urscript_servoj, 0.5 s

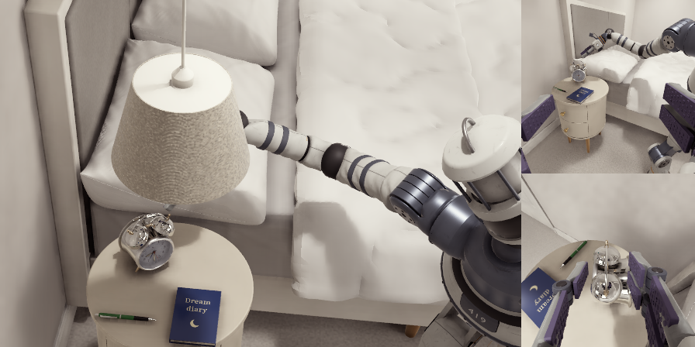R joints -2 58 -117 82 83 68 -27, 364 -679 208, 78 -9 -62, -17 -98 -7, 50. L joints 146 32 37 79 31 -80 66, 444 54 343, -33 -93 -14, -94 33 5, 120. Torso joints 341. Camera 1116 325 1490, -53 -50 -69, -74 67 8
servoj([-0.0273, 1.0141, -2.0345, 1.4372, 1.4488, 1.1867, -0.4780]) # right
rq_move(149) # right
servoj([2.5399, 0.5518, 0.6424, 1.3723, 0.5422, -1.3989, 1.1464]) # left
rq_move(0) # left
set_torso([0.341])

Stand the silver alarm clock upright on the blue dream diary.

servoj([0.0486, 1.0518, -2.2504, 1.3471, 1.4725, 1.0363, -0.5004]) # right
rq_move(174) # right
servoj([2.5360, 0.5516, 0.6423, 1.3707, 0.5422, -1.3997, 1.1447]) # left
set_torso([0.342])
